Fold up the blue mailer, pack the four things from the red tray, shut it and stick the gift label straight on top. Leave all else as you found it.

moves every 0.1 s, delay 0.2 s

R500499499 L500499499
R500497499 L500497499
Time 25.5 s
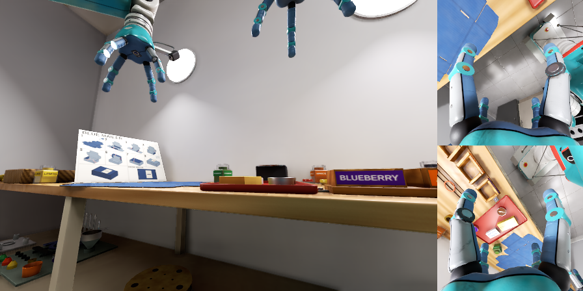C489 R534436306501600500404501526126t500427623i572500623m500572623r428500623e567418252 L451450328500600500597500475126t500573623i573500623m500427623r427500623e401425285 E515489

R499494498e499496499 L500494498e498500504
R499490498e499491497 L500490498e497499506
R499486498e498487497 L499486498e497495506
R500483499501500500500e497484497 L499483499e498491505
R500479499e496481496 L499480499501500500500e499487504
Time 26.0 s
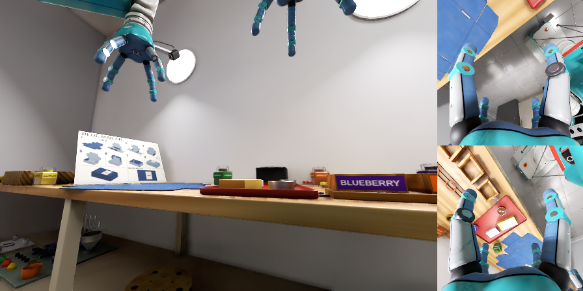C489 R534436305501600500403501526126t500427623i572500623m500572623r428500623e566419252 L451449328500600500597500475126t500573623i573500623m500427623r427500623e400427287 E515489

R499476498e493480497 L500476498e500485503
R499473498e487479496 L500473499e502484504
R500474499e484478495 L500474499e503483503
R500477499e489479495 L500477499e502483502
R500479499e493481497 L499479499e501483501
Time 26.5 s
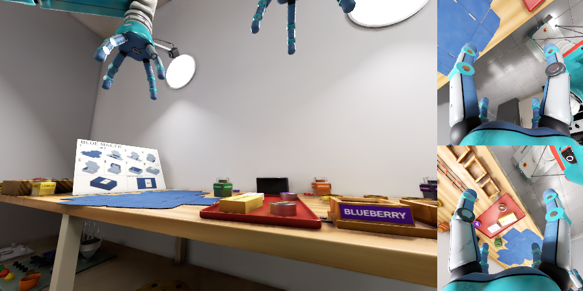C489 R534434305501600500404500526126t500427623i572500623m500572623r428500623e562419250 L451448328500600501597500475126t500573623i573500623m500427623r427500623e401431289 E515489

R500480500e497482499 L500480499e500483501
R500480500e498481499 L500480499e500482500
R500478499e495480497 L500479500e501481500
R499477499e493479497 L500477499e501480499
R499477499e494479497 L500477499e501478498
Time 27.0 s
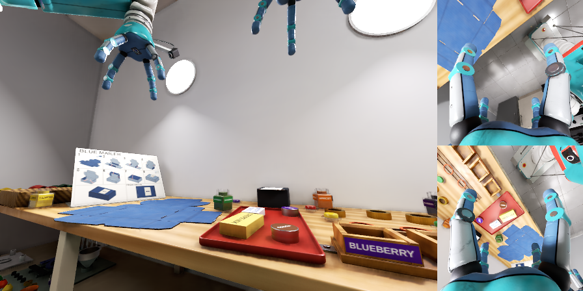C489 R534435306501600500403501526126t500427623i572500623m500572623r428500623e558420249 L451448328500600501597500475126t500573623i573500623m500427623r427500623e401432290 E515489

R500477499e495479497 L500477499e501478498
R500478500e498479499 L500478500e501479499
R500478500e497479499 L500478499e501478499
R500476499e496479497 L500477500e501478498
R499473497e497477496 L499476499e501478498
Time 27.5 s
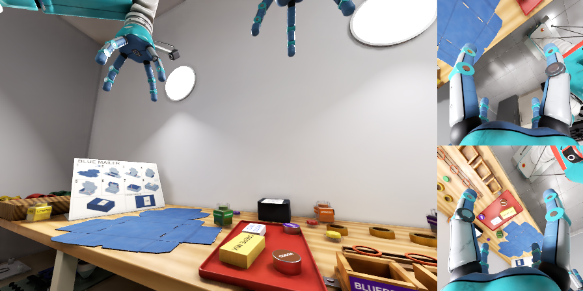C489 R534436306501600500404501526126t500427623i572500623m500572623r428500623e555421248 L451449329500600501597500475126t500573623i573500623m500427623r427500623e402433290 E515489

R499473497e498477496 L499476499e501478499
R499474498500500499500e499478497 L500476499e501478499
R500477500e499479499 L500477500e502478499
R501479502499500500500e500480501 L500477500e501478499
R500477501e500480500 L500476499e502477499
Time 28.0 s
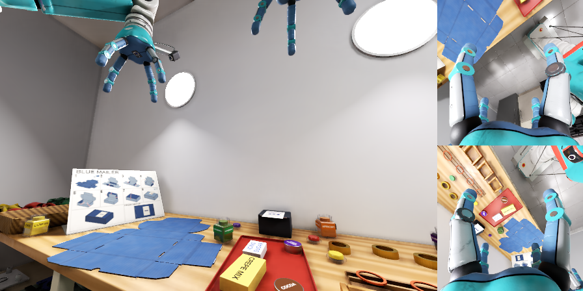C489 R534435305501600501404501526126t500427623i572500623m500572623r428500623e554422247 L451450329500600501597500475126t500573623i573500623m500427623r427500623e403434289 E515489

R499475498500500500500e500478498 L500476499e501478499
R499473496e499477497 L500477499e501478499
R499474497e500477497 L500477499e501478499
R499473497500500500500e499477497 L500476499499500500500e501478499
R499473498e499477497 L500476500e501478499
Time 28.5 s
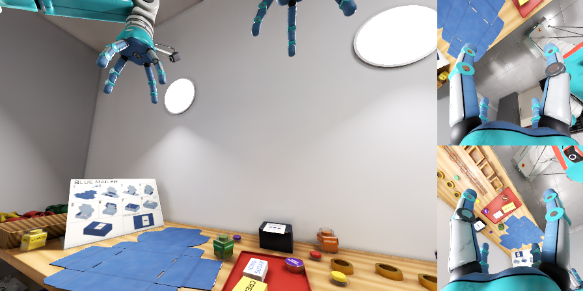C489 R534436305501600502404500526126t500427623i572500623m500572623r428500623e554422247 L452450329500600501597500475126t500573623i573500623m500427623r427500623e403434289 E515489

R499473497500500499500e499477497 L500476500e501478499
R499474497500500499500e499477497 L500477499e500478499
R499476498e500478498 L500478499e499479499
R500480499e503477498 L499482499e497480500
R500485499e504480497 L499486499e497484499
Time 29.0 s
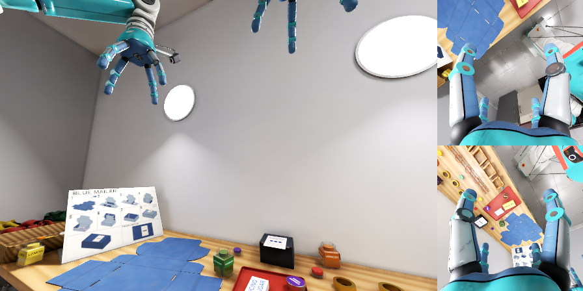C489 R534435304501600503404501526126t500427623i572500623m500572623r428500623e553422245 L452451330500600500597500475126t500573623i573500623m500427623r427500623e404434289 E515489

R500489499e502487498 L500489499e499489500
R499492498e500494499 L500492499e500495500
Re500499500
hold
hold
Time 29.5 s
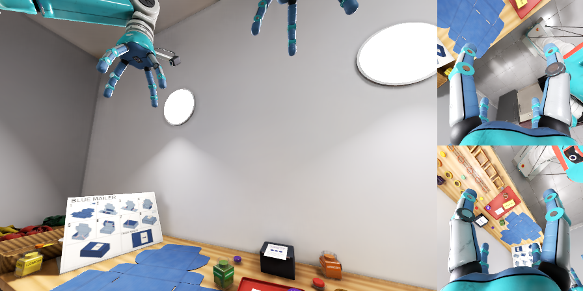C489 R534437304502600502404501526126t500427623i572500623m500572623r428500623e554420245 L452452330500600500597500475126t500573623i573500623m500427623r427500623e403434289 E515489

hold
hold
B500500502
B499500508
B498500516
B497500524
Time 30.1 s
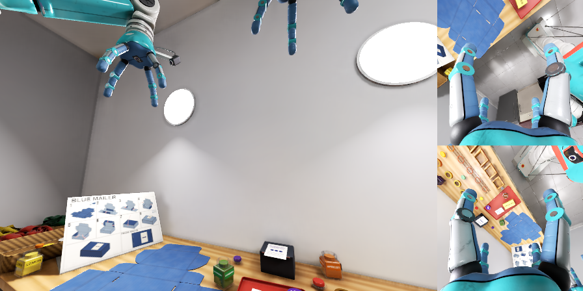C489 R534436304501600502404501526126t500427623i572500623m500572623r428500623e554420244 L452452330500600500597500475126t500573623i573500623m500427623r427500623e403434289 E515489

L498498497 B497501531
R501498499501501498500 B496502538
R503499502 L499499500 B495503544
R502499502 B494504551
R501498501501500499500 B494505558
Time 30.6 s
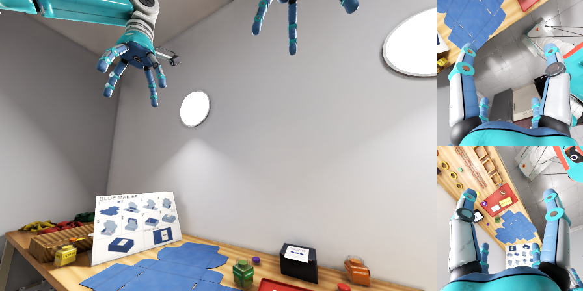C489 R534436304503600503404502527126t500427623i572500623m500572623r428500623e554421244 L451452330500600500597500475126t500573623i573500623m500427623r427500623e404434291 E515489

R501498500 B493507565
L499499499 B493508571
R501499500500501499500 B492510578
R501499500 B492512584
R501498500 B493514591
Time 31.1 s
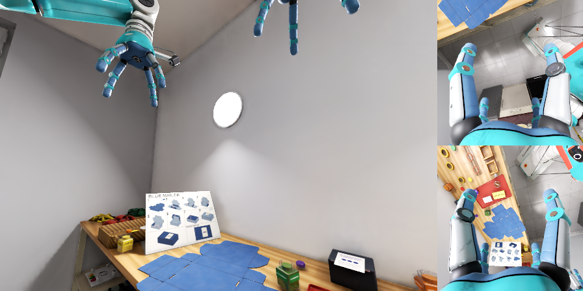C489 R535436305504600504404503527126t500427623i572500623m500572623r428500623e554421244 L451452330500600500597500475126t500573623i573500623m500427623r427500623e405434291 E515489

R501498500501500499500 L499498499 B494516597
R500499502 L498499501500499500500 B494518595
B494519596
R502499499 B493522597
B493525593
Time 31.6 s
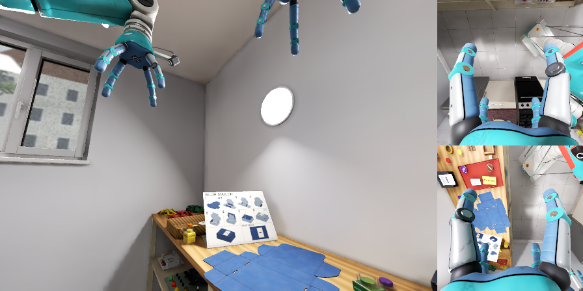C489 R535436305506600504404504528126t500427623i572500623m500572623r428500623e555421243 L451452330500600500597500475126t500573623i573500623m500427623r427500623e405434292 E515489

B492527594
R500499501500500499500 B492529597
R500498500 B493531593
B493534588
B493537580
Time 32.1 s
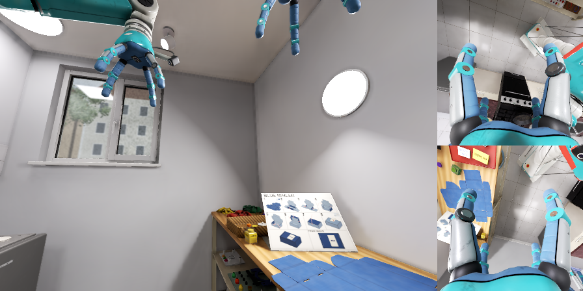C489 R536436305507600504404505528126t500427623i572500623m500572623r428500623e554421243 L451452330500600500597500476126t500573623i573500623m500427623r427500623e405434292 E515489

B492539572
R501499499 B492541571
B492543569
B492546562
R499499501 B493548550
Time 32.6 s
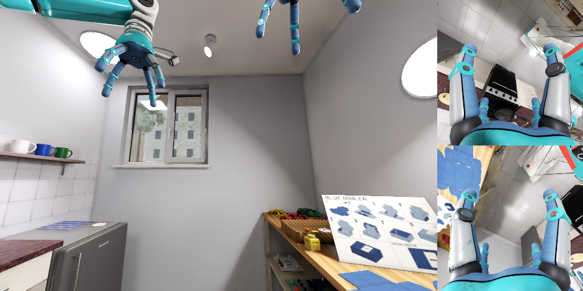C489 R536436305506600505404505528126t500427623i572500623m500572623r428500623e554421243 L451452329500600500597500476126t500573623i573500623m500427623r427500623e405434292 E515489

R501499500500500501500 B493549548
L500498500 B494551535
R498499500500500501500 L501500501500501500500 B494554521
B493554520
R500498496500500501500 B494555520
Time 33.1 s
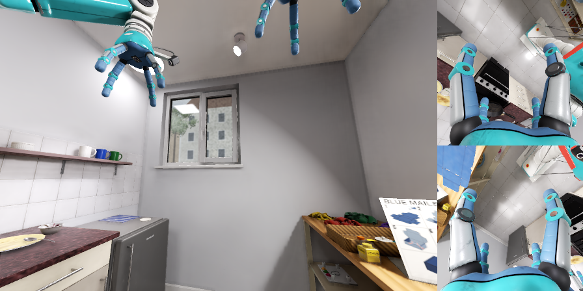C489 R535436305506600504404505528126t500427623i572500623m500572623r428500623e554421244 L451452330500600500597500475126t500573623i573500623m500427623r427500623e403434289 E515489

B495555521
B500556511
R500500502 L501500503 B511557507
B527556500
R501500504499500501500 B539555498
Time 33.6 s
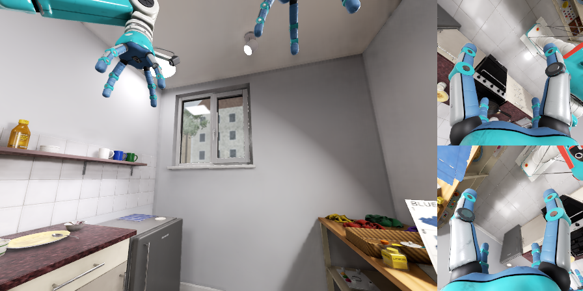C489 R535436305505600504404503528126t500427623i572500623m500572623r428500623e554421244 L451452330500600501597500475126t500573623i573500623m500427623r427500623e404434290 E515488

B549554503
B557554507
B562554510
R499499501 B564554509
B562554508
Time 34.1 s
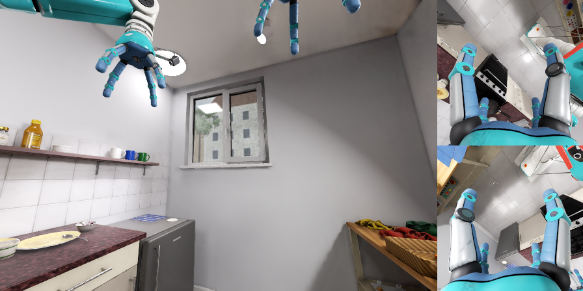C489 R535436305504600504404503528126t500427623i572500623m500572623r428500623e553420241 L451452330500600500597500475126t500573623i573500623m500427623r427500623e403434287 E515489

B556553504
B548554498
B537554491
R498497494500499500500 B523554485
R498498494 B513555479
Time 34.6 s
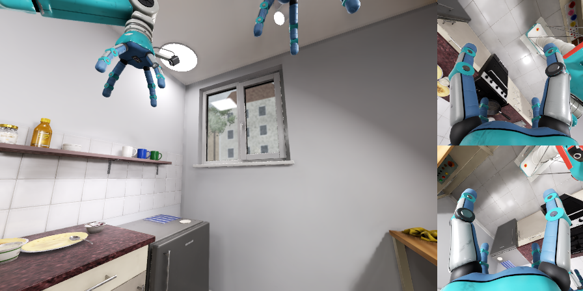C489 R535436305504600503404503528126t500427623i572500623m500572623r428500623e553421242 L451452330500600500597500475126t500573623i573500623m500427623r427500623e403434287 E515489

R497498494500500501500 L500497495 B510555471
B511555466
R500500501500500501500 B513554457
R498500501499499502500 B516553446
B519552438
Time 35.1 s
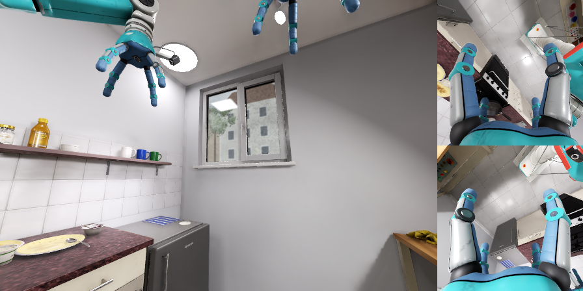C489 R534436304503600503404502527126t500427623i572500623m500572623r428500623e554421245 L451452330500600501597500475126t500573623i573500623m500427623r427500623e403434288 E515489

L501499499 B521551433
B523549427
B525547420
B528546414
L501498500 B531543409
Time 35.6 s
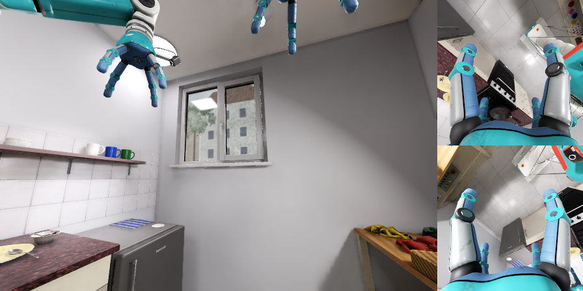C489 R533436304501600502404501527126t500427623i572500623m500572623r428500623e554421245 L452452330500600500597500475126t500573623i573500623m500427623r427500623e402434286 E515489

R501499500 B533541405
L502499501 B534538400
R502499500 B534536395
B535533393
B535529392
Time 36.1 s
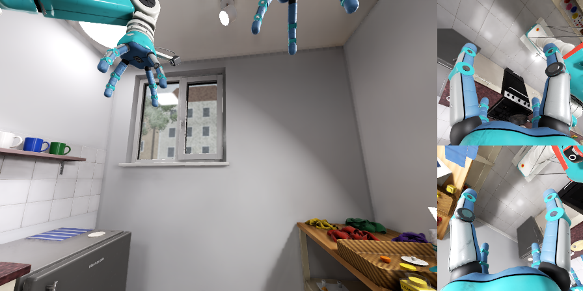C489 R534436304501600502404501527126t500427623i572500623m500572623r428500623e554421245 L452452330500600500597500475126t500573623i573500623m500427623r427500623e401434285 E515489

B534526390
L501500501500501500500 B533523387
L501499499 B533519387
B533515388
B533511388
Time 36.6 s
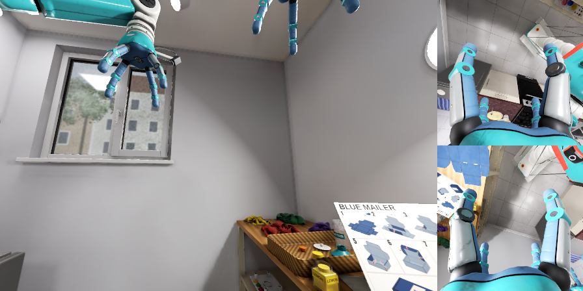C489 R534436304501600502404501527126t500427623i572500623m500572623r428500623e554420245 L452452330500600500597500474126t500573623i573500623m500427623r427500623e401434284 E515489

R501499500 B534507388
B534504389
B534500391
B533497397
B533494409
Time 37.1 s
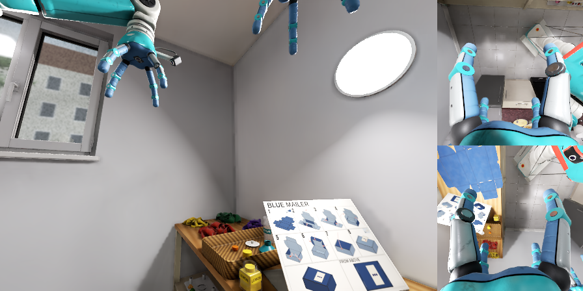C489 R534436304501600502404501527126t500427623i572500623m500572623r428500623e554420245 L452452330500600500597500474126t500573623i573500623m500427623r427500623e401434284 E515489

B533491423
B532488437
B530486453
L499499499500499500500 B527484466
B524482472
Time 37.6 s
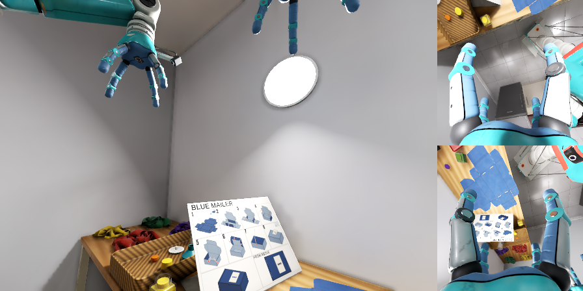C489 R534436304501600502404500527126t500427623i572500623m500572623r428500623e554420244 L452452330500600500597500474126t500573623i573500623m500427623r427500623e401434285 E515489

B520481476
L501498499 B517479481
L500498498 B514478488
B510477494
R498498498 B507476500
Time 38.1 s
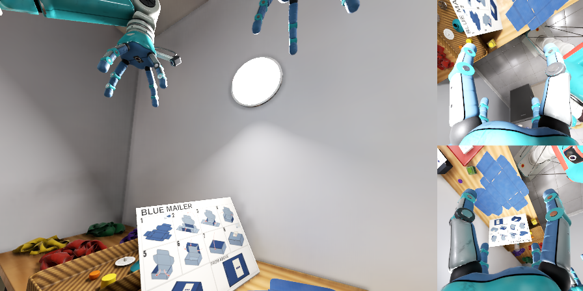C489 R534436304501600502404501527126t500427623i572500623m500572623r428500623e554420244 L452452330500600500597500475126t500573623i573500623m500427623r427500623e402434287 E515489

B504475507
L499498497 B500474514
hold
hold
hold
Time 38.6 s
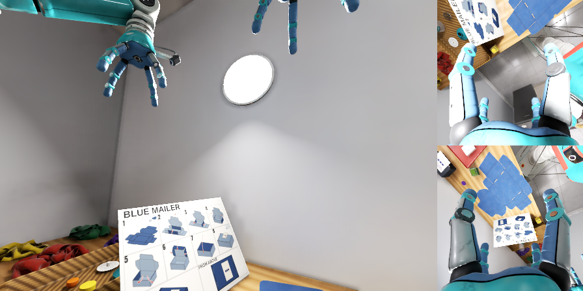C489 R534436304501600502404501527126t500427623i572500623m500572623r428500623e555420244 L452452330500600500597500475126t500573623i573500623m500427623r427500623e403434289 E515489

R501499500
hold
hold
hold
hold
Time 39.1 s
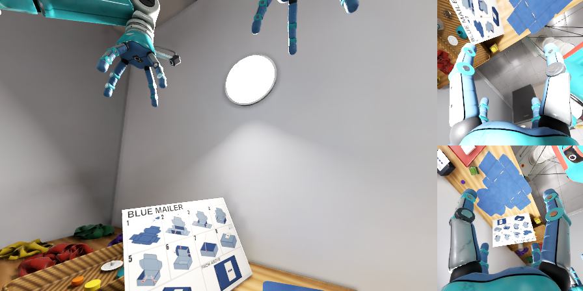C489 R534436304501600502404501527126t500427623i572500623m500572623r428500623e554420245 L452452330500600500597500475126t500573623i573500623m500427623r427500623e403434289 E515489

hold
hold
B500500500 E498508
E491530
E482563
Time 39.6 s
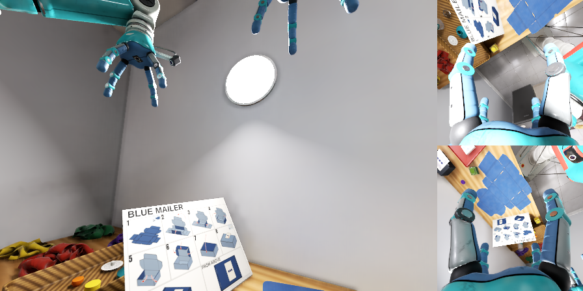C489 R534436304501600502404501527126t500427623i572500623m500572623r428500623e554421245 L452452330500600500597500475126t500573623i573500623m500427623r427500623e403434289 E515489

R501499498 L501499499 E473596
R501497494 L501497496 E466621
E462633
R499499500 L500499500 E463629
E469610
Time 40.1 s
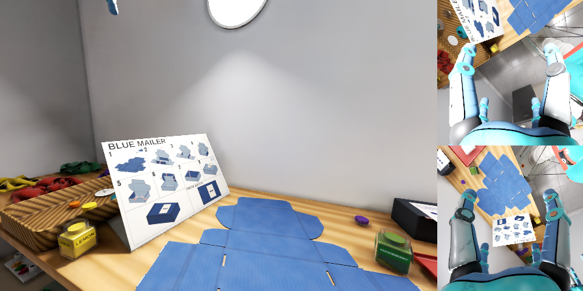C513 R525426304501600503401501515126t500427623i572500623m500572623r428500623e553410248 L440442320500600500599500487126t500573623i573500623m500427623r427500623e397424274 E508513

R499499500 L499499499 E478578
R499498498 L498498496
hold
hold
hold
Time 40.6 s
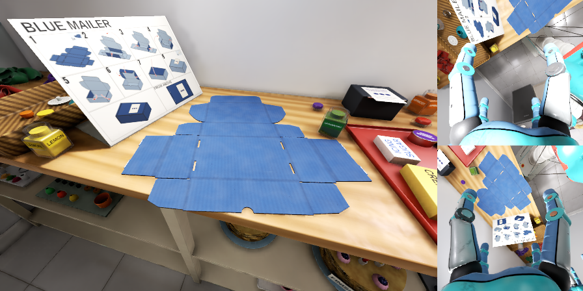C541 R513414309501600503400501501126t500427623i572500623m500572623r428500623e548399257 L427430313500600500600500500126t500573623i573500623m500427623r427500623e391412261 E500541

L501499500
hold
hold
B501500497
B503500484
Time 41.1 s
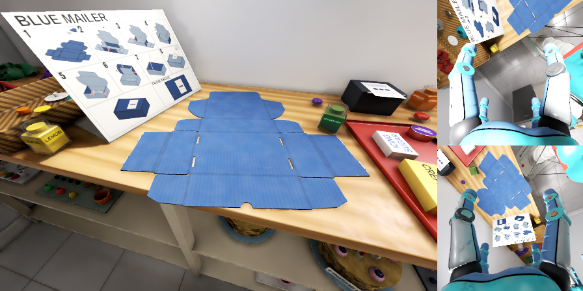C541 R513414309501600503400501501126t500427623i572500623m500572623r428500623e548398257 L427430313500600500600500501126t500573623i573500623m500427623r427500623e391412261 E500541

B506499469
B508499464
R502500501 L502499502 B506498474
B502497489
L497498496
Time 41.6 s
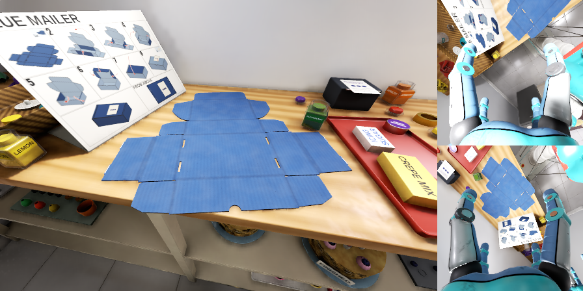C541 R513414309501600503400501501126t500427623i572500623m500572623r428500623e548398258 L427430313500600500600500501126t500573623i573500623m500427623r427500623e390412259 E500541

R498496493 L498497493
hold
hold
hold
hold
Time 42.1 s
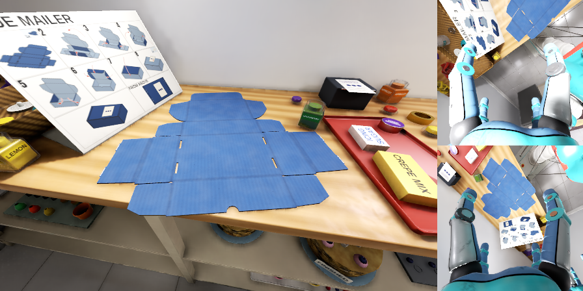C541 R513414309501600503400501501126t500427623i572500623m500572623r428500623e548398257 L427430312500600500600500501126t500573623i573500623m500427623r427500623e391412261 E500541

hold
hold
hold
B500500500
Ri505500498r495500498
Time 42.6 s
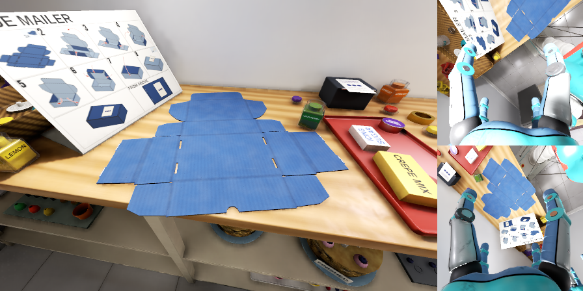C541 R513414309501600503400501501126t500427623i572500623m500572623r428500623e548398257 L427430313500600500600500501126t500573623i573500623m500427623r427500623e391412261 E500541

Ri512500494r488500494
Ri517500491r483500491
Ri513500493r487500493
Ri511500492r489500492
Ri506500495r494500495
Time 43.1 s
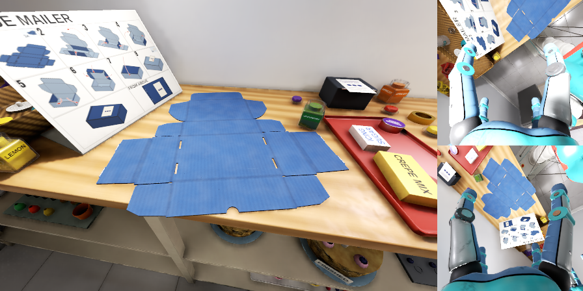C541 R513414309501600503400501501126t500427623i585500617m500572623r415500617e548398257 L427430313500600500600500501126t500573623i573500623m500427623r427500623e391412261 E500541

Ri506500495r494500495
Ri506500495r494500495
R501501499t500505500m500495500 Lt500495500i495500500m500505500r505500500
R503511498t500512500i502500498m500488500r498500498 Lt500488500i488500500m500512500r512500500
R507523497500500501500t500512500e532489494 Lt500488500i488500500m500512500r512500500
